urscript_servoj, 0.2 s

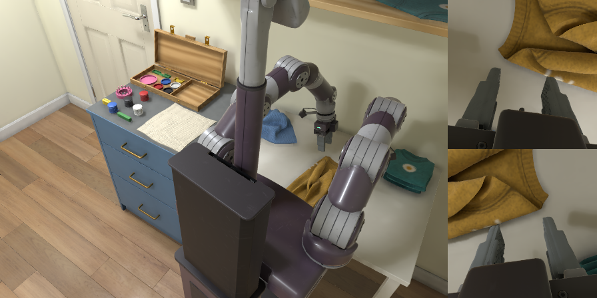R joints -9 41 30 61 16 46 -88, 546 -70 845, 0 20 -98, 100 -7 -1, 46. L joints -9 47 17 70 17 45 -89, 551 65 847, 1 -21 -98, -100 -7 1, 49. Torso joints 663. Base. Camera -465 -302 1751, 55 49 -68, 67 -74 0
servoj([-0.1528, 0.7215, 0.5235, 1.0724, 0.2723, 0.8064, -1.5349]) # right
rq_move(129) # right
servoj([-0.1585, 0.8263, 0.2997, 1.2159, 0.2927, 0.7800, -1.5518]) # left
rq_move(122) # left
set_torso([0.663])
set_base([0.000, 0.000, 0.0000])

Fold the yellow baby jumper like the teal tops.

servoj([-0.1686, 0.8439, 0.4726, 0.9593, 0.2733, 0.8490, -1.5820]) # right
servoj([-0.1701, 0.9314, 0.2645, 1.1078, 0.2822, 0.8166, -1.5783]) # left
set_base([0.000, 0.000, 0.0006])
